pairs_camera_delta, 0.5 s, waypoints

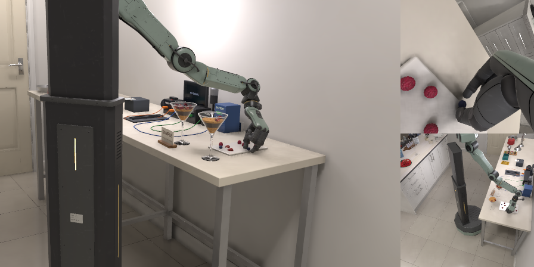R 211 58 1789, -40 91 11, 60 35 -72, 10, tips 19 36 148, 21 76 150, 8 53 89, -13 48 79. Base. Camera 478, 5 -97 -23

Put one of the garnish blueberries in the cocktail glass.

position x=+0 y=+0 z=+0 rotation rx=+0.0 ry=+0.0 rz=-0.1 grip=-8 thumb thumb_x=+0 thumb_y=+5 thumb_z=+0 index index_x=+0 index_y=-6 index_z=+0 middle middle_x=+0 middle_y=+0 middle_z=+0 ring ring_x=+0 ring_y=+0 ring_z=+0 | base forward=+0 left=+0 turn_left=+0.0
